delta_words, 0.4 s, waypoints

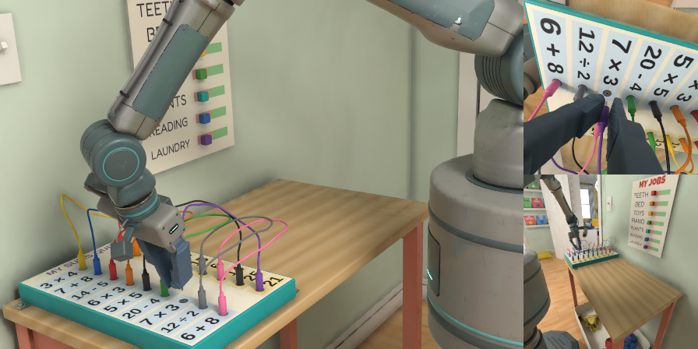R -163 455 988, 21 92 34, -78 -5 62, 10. Base. Camera 535, -2 29 96, 100 5 0

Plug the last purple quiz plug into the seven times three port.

R left 1 down 16 tipnear 1 tipright 1 close 10 B500500500
